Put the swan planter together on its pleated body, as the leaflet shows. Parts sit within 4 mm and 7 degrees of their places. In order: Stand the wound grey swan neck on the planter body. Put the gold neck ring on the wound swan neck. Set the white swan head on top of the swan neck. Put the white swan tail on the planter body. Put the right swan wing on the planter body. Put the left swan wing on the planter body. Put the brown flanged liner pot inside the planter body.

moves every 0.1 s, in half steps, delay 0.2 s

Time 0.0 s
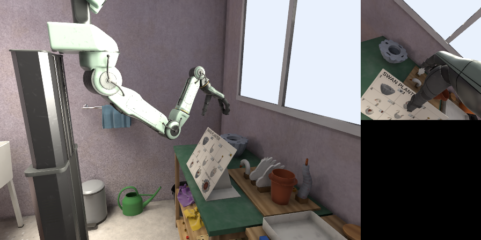C514 R546558548500600500596500529115t519487648i527625649m505626650r484626645e481570501

hold
B504500501
B514500504
B527500509
B539500512
B547501515
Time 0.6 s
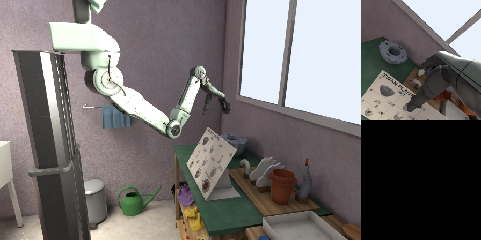C514 R550557551501600500595499530115t519487648i527625649m505626650r484626645e486570504

B551501516
B551501515
B546501513
B538500511
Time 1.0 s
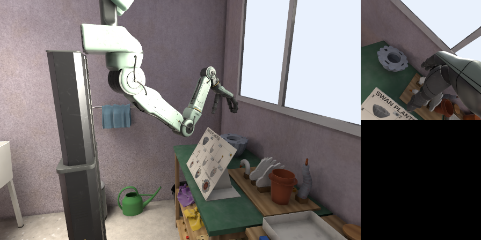C514 R566558566500600500594500535115t519487648i527625649m505626650r484626645e503570515

B527500507
B513500505
hold
hold
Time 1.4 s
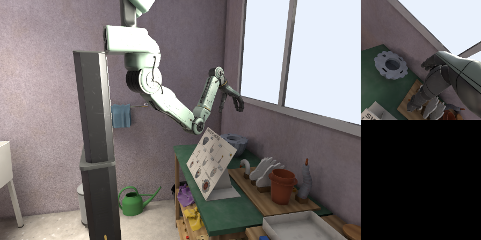C514 R576559574500600500593500537115t519487648i527625649m505626650r484626645e513570521

hold
hold
hold
hold
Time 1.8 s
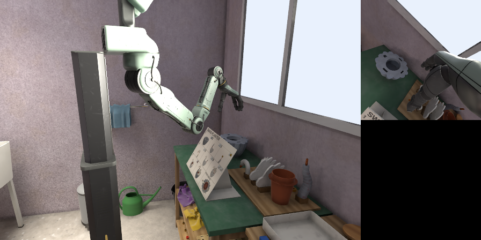C514 R574558573500600500593500537115t519487648i527625649m505626650r484626645e513570521

hold
hold
hold
Ri501500500m501500500r500485501
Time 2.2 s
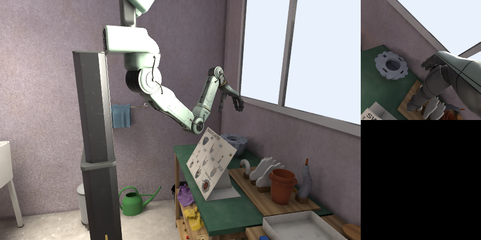C514 R574558573500600500593500537115t519487648i527625649m505626650r484626645e513570521

Ri502500500m502500500r500454492
Ri503500500m502500500r502429461
Rm502500500r503443442
Rr503474451
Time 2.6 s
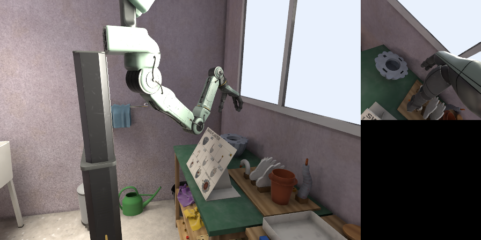C514 R575558573500600500593500537115t519487648i529625649m507626650r484590642e513570521

hold
Rr500499492
Rt500501500i500498501m500499500r500501494
R509504482505506496500t500504501i500493501m500496500r500501496
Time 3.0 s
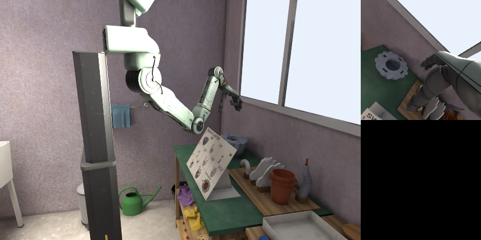C514 R574558573500600500593500537115t519487647i530625649m508626650r487548585e513570521

R524512456511514490500t500507501i500490501m500492500
R537518431515522488500t500509501i500490500m500490500
R548520414517530484500t500510500i500491499m500490500
R553522410518534483500t500510500i500490500m500490500
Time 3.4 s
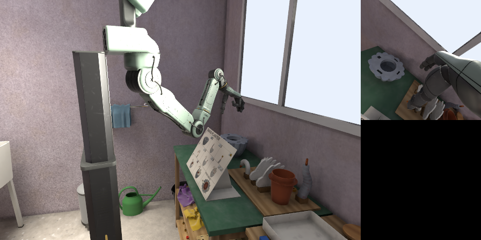C514 R579560565507600507596492528102t520495649i530614650m508618650r487549580e512576514

R553524410515534483500t500510500i500490500m500490500
R551524412512534484500t500511500i500490500m500489500
R551522412511536486500t500511500i500490500m500489500
R554522411510538487500t500511500i500490500m500489500
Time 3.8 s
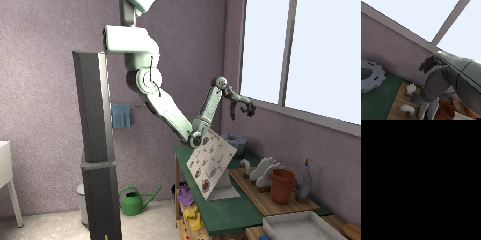C514 R592565546522596515598478501076t520508649i530601650m508604650r487549580e509586501

R554522411507538488500t500510500i500495500m500494500
R553522413505538491500t500503500i500496500m500495500
R554520416506540494500t500502500m500496500
R555522414506542494500t500499500m500499500
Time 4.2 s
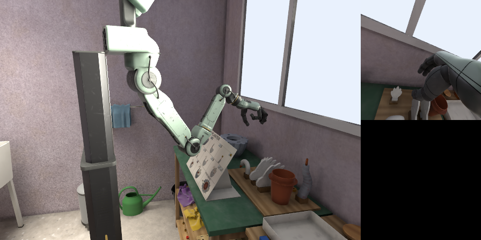C514 R604569526533593514592472471054t520519649i530592650m508594650r487549580e507590493

R556522412507542497500t500508499i500496499m500497499r500500498
R555520414505542499500t500501500i501500500m500499500r500500499
R557520415507542500500t499500500
R557522415508544502500t500498500i500502500r500500501
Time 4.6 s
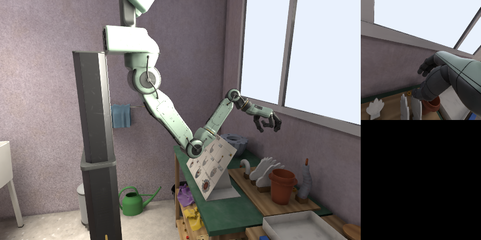C514 R617574506539592508577472443047t520523648i530589650m508591649r487549579e511589489

R558522413510546504500
R557522415511546505500
R558526416513546506500
R556532417516546505500
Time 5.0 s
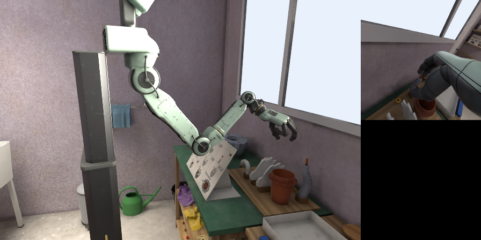C514 R629579487538593503554480418050t520521648i531591650m508591650r487549580e521583485

R552536422517544506500
R542536439516538505500
R529532459512528503500
R515522479506518501500
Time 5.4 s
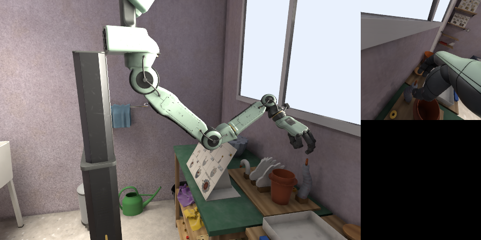C514 R640587470535594503526493404050t520521648i531591650m508591650r487549580e533573480

R505510491503508499500
hold
R500500500
hold
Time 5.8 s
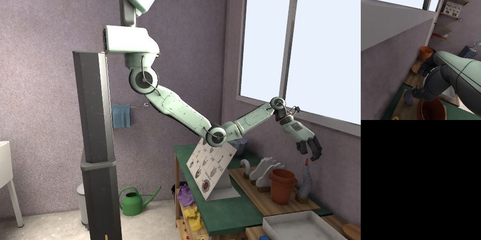C514 R643590467534594503518497402050t520521648i531591650m508591650r487549580e535571479

hold
R498524503t500501500m500499500
R497546505t500504500i500497500m500496500
R499558506500502500500t500505500i500496500m500495500
R501558503i500496500m500495500
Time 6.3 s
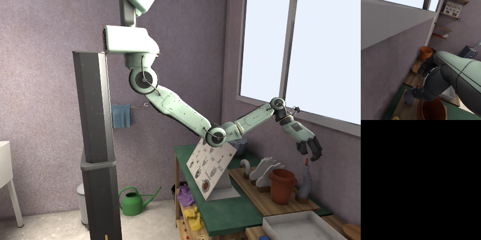C514 R643592468534594503518497402050t520521648i531591650m508591650r487549580e535571479

R500552500t500504500i500496500m500496500
R498540499i500496500m500496500
R500520500t500503500i500496500m500495500
R499508502t499503500i500496500m500495500
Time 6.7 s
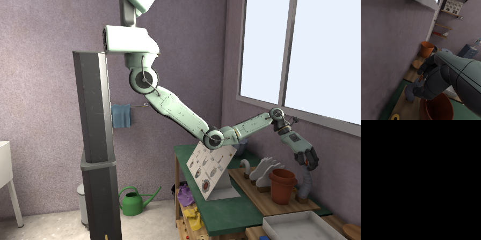C514 R642606468534594503517497401038t520527648i530585650m508584650r487549580e532575479

R500502500t499504500i500496500m500495500
R500502500t500504500i500496500m500495500
R500502500t500504500i500496500m500495500
Rt500504500i500496500m500495500
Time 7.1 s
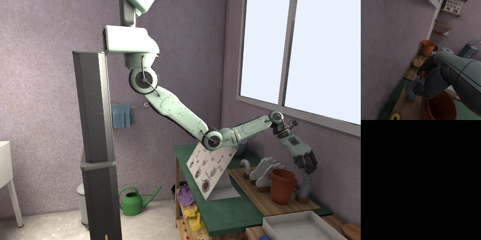C514 R642608468534594503517497401030t519530649i530581650m508578650r487549580e531575479

Rt500499500i500496500m501500500
Ri500496500
R500502500t500506499i500499500m500496499
Rt501518496i499495498m499491497r500500497
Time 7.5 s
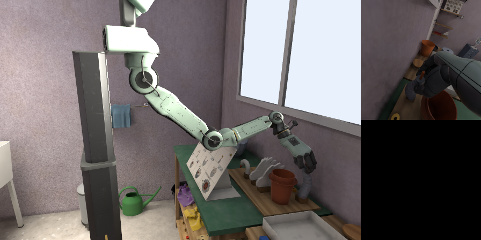C514 R642608468534594503517497401024t519532649i531576650m508575650r487549580e531575479

Rt502524493i499492497m499489495r500500496
Ri499491497
R500488500t502521494i499490497m499488495r500500497
R500468500r500500497
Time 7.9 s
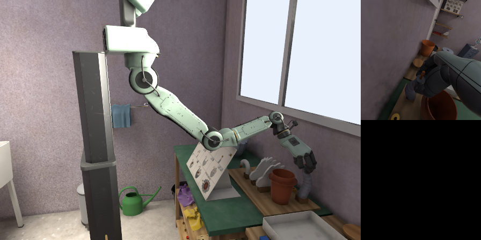C514 R642608468534594503517497402020t519535648i531575650m508574650r487549576e531575479

R503446502500496500500t502522493i498490497r500500497
R503434507500492500500t503525492i498488497m500487495r500501497
R506426520500484500500t503528491i498487496m500485494r500501497
R508422545500474500500t503529490i498486495m500484493r500501497
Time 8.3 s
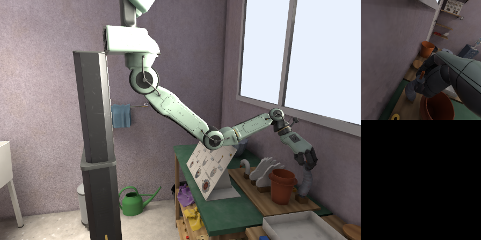C514 R643600469534594503519497402020t519535648i531575650m508574650r487549573e533573479

R504424566501466498500m499484493r500501497
R496432584501464498500
R487444590501464498500r500501498
R482452595501464498500
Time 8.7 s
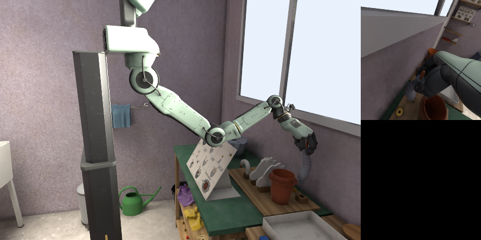C514 R644584480533594511539497408019t519535648i531574650m508574650r487550569e534571483

R478460597501466498500
R477466599503468499500
R476470600503468499500
R473474601501468498500
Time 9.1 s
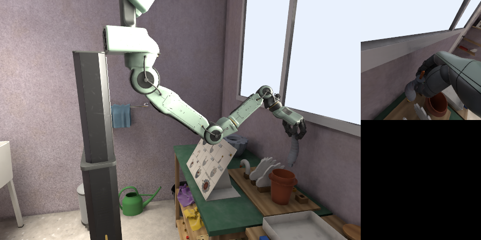C514 R640576499530594518559496420019t519535648i531574650m508573650r487551567e532571488

R473478601503470499500
R472480600502470501500
R471482602502470501500
R471484602503472499500
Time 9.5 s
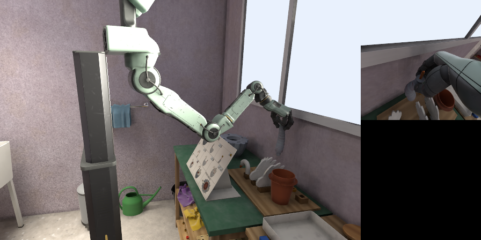C514 R634570525525593526579497438019t519535648i531574650m508573650r487551567e530570498

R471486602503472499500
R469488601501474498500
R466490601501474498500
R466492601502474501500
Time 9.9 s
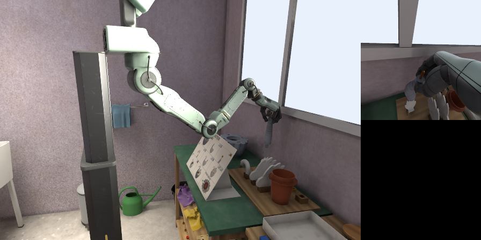C514 R628567545519593531589497454019t519535648i531574650m508573650r487551567e528568503

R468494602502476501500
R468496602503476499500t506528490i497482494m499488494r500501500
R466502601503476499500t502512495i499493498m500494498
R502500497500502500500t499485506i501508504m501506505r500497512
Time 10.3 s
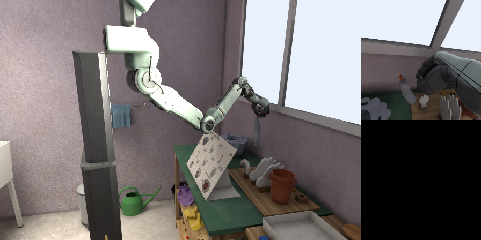C514 R619566571512593534597497474000t521554643i530566647m507562645r487551567e525564514

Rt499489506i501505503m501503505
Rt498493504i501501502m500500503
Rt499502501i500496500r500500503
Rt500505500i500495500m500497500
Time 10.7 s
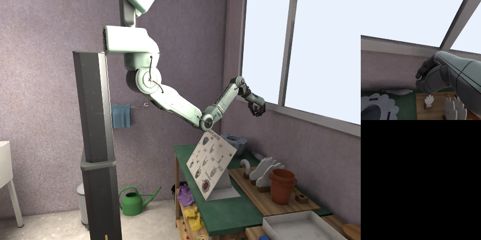C514 R619565573512593534597497476005t520544648i531570650m508565650r487548578e525563514

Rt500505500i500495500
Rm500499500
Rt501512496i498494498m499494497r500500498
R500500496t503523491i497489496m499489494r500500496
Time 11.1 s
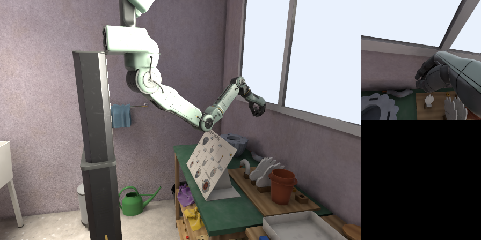C514 R619566574512593534597497476000t519548649i531564650m508562650r487548580e525564514

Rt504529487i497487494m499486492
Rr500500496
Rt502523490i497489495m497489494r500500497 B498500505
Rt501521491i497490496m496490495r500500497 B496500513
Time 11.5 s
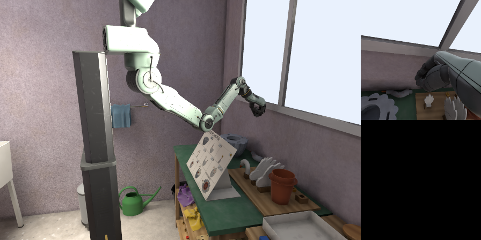C514 R619566573512593534597497476000t520552648i530562650m510561649r487548576e525564514

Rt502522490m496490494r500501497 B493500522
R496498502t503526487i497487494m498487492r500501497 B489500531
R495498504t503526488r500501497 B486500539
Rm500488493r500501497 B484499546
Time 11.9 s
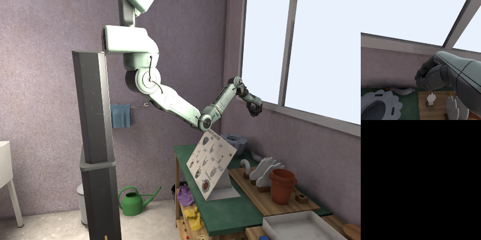C514 R611566580510593535598497481000t520553647i531562650m507560649r487549572e518564518

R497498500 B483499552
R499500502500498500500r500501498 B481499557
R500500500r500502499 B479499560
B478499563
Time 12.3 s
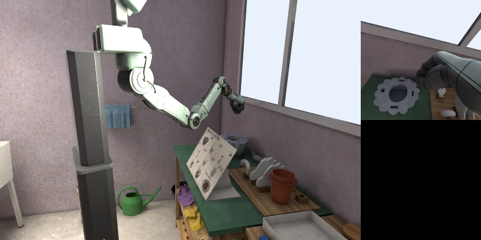C514 R588566599505593536600497493000t520554647i531562649m506559648r487550569e506564524

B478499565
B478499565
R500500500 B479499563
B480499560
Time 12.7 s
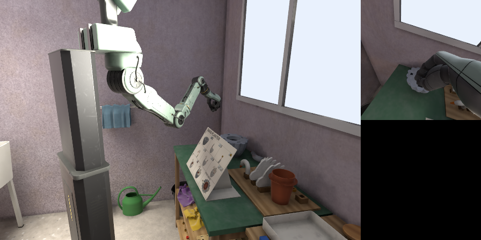C514 R549566621498593536599497513000t520554647i531562649m506559648r487552568e483564532

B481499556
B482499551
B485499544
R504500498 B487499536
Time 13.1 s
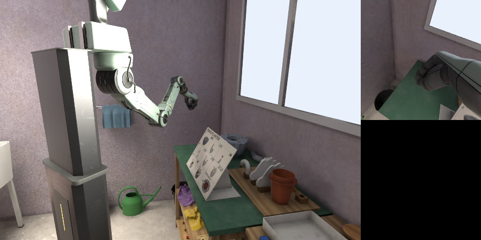C514 R504566635491593535594497533000t520554647i531562649m506559648r487552568e455564534

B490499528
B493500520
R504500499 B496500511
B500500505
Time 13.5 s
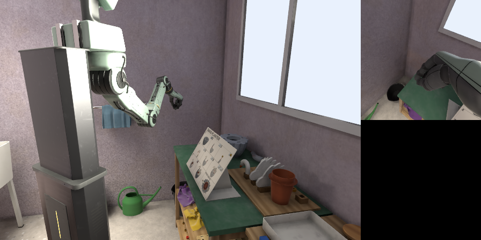C514 R480566638487593534590497543000t520554647i531562649m506559648r487552568e444564534

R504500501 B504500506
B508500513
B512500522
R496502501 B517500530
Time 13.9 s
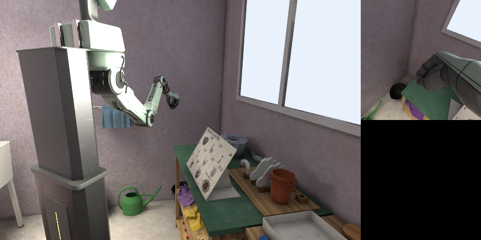C514 R477565640486593534589497545000t520554647i531562649m506559648r487552568e443564535

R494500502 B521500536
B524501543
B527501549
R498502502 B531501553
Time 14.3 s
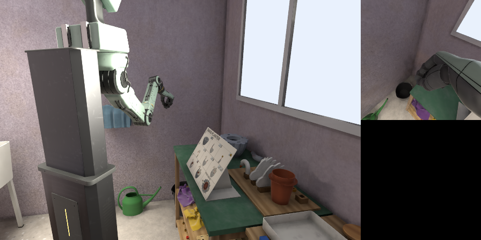C514 R460565652483593532585497553000t520554647i531562649m506559648r487552568e435564546

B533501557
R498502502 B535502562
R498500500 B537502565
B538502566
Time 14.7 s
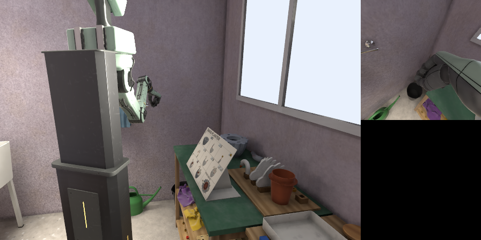C514 R429566670478593529575497567000t520554647i531562649m506559648r487552568e422564561

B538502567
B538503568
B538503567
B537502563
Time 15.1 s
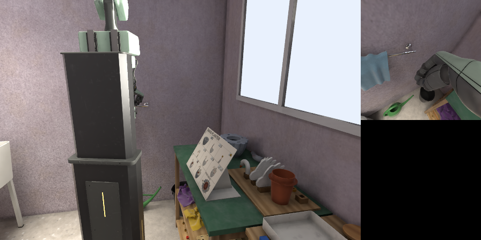C514 R387566683473593524560497580000t520554647i531562649m506559648r487552568e402564575

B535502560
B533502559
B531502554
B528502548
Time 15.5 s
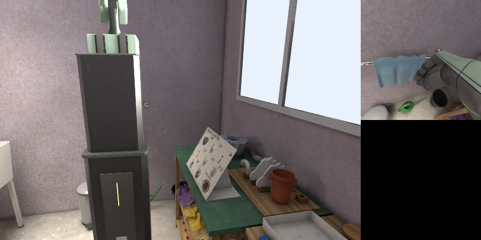C514 R345566688468593518543497590000t520554647i531562649m506559648r487552568e382564585

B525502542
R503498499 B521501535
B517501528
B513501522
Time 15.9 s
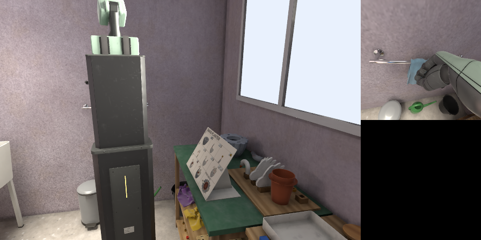C514 R317566686467593514530497595000t520554647i531562649m506559648r487552568e369564588

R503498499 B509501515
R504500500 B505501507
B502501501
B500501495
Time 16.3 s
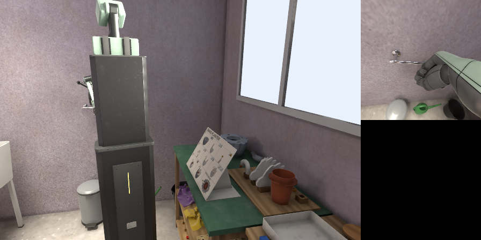C514 R302566684466593511524497597000t520554647i531562649m506559648r487552568e361564590

B500501490
R500498500500502500500 B501501485
B502501480
R501502503 B503501474
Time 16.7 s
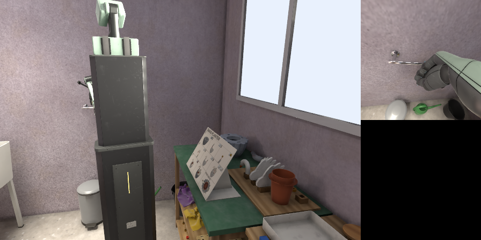C514 R305566686466593512525497597000t520554647i531562649m506559648r487552568e362564591

B503501469
B504500464
R503498499 B504500460
B505500457
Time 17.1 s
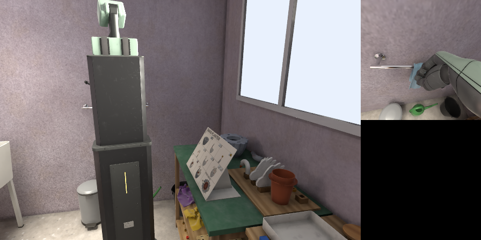C514 R321566697467593515534497594000t520554647i531562649m506559648r487552568e371564598

R502500501 B505500453
B505500449
B506500445
B507500442
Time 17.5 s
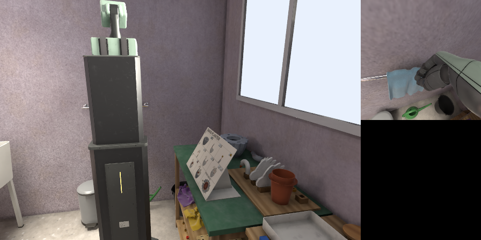C514 R348566710470593519547497588000t520554647i531562649m506559648r487552568e384564606

B507500439
R502500500 B507500437
B507500434
B507500432
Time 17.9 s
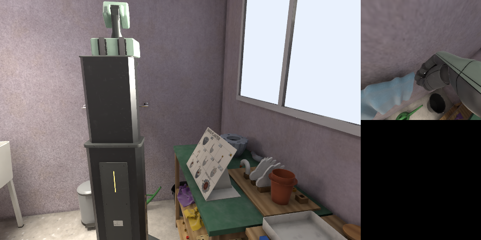C514 R385566722473593524561497579000t520554647i531562649m506559648r487552568e403564613

B507500431
B507500430
B508500429
B508500429
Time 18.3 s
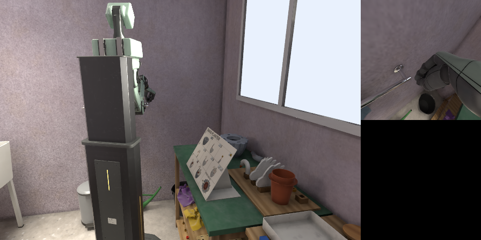C514 R424566727478593529575497567000t520554647i531562649m506559648r487552568e419564617

B508500428
B508500429
B508500430
B507500431
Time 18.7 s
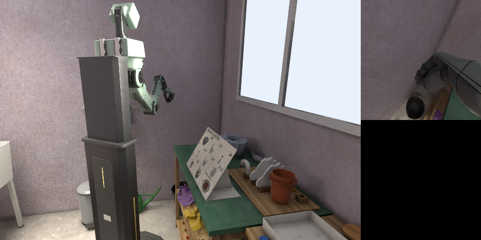C514 R470566724485593533587497549000t520554647i531562649m506559648r487552568e442564617

B507500432
B507500434
B507500437
B507500440
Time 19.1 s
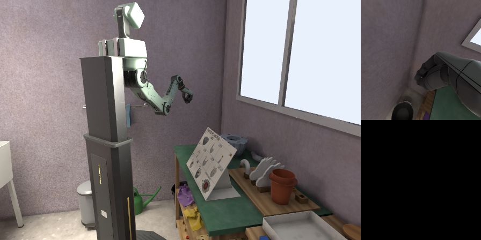C514 R519566710493593535596497528000t520554647i531562649m506559648r487552568e469564611

B506500443
B506500446
B506500450
R498500501 B505500454
